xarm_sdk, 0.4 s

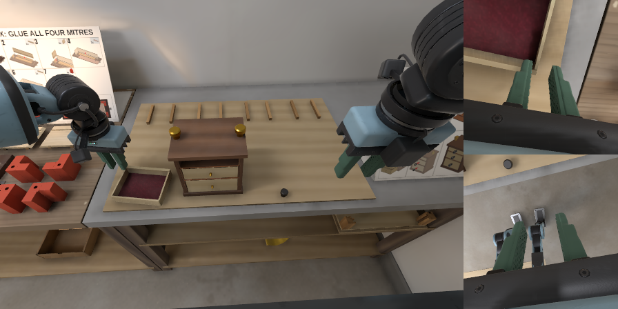R 385 -221 230, 8 1 -100, 0 -100 -1, 36. L 544 281 69, -1 1 -100, 14 99 1, 22. Base. Head -3 50. Camera 186 -4 519, 64 -3 -77, -5 -100 0
right.set_servo_cartesian([384.9, -221.4, 229.7, -179.7, -4.5, 0.1])
right.set_gripper_position(279)
left.set_servo_cartesian([544.4, 281.0, 69.4, 179.6, -0.5, 171.9])
left.set_gripper_position(167)
base.move(0.0, 0.0, 0.0)
head.move(-3.0, 50.1)

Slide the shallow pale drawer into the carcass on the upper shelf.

right.set_servo_cartesian([369.2, -291.8, 257.2, -180.0, -0.8, -0.2])
left.set_servo_cartesian([543.9, 281.4, 61.5, 179.5, -0.2, 171.9])
base.move(-0.1, 0.0, 0.0)
head.move(-3.1, 50.1)
